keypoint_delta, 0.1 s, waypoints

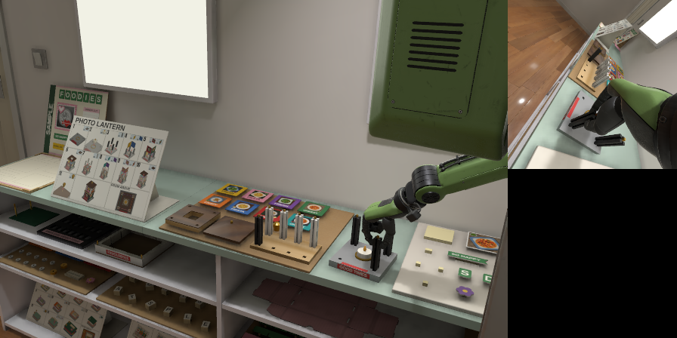R 321 583 1033, 11 98 16, -81 0 59, 5, tips 15 34 125, 16 62 125, 7 44 67, -10 41 60. Base. Camera 685, 0 35 94, 100 -1 0

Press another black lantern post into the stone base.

R500502499496500503503500497t500504499i501495499m500500501r500500500 B500500499
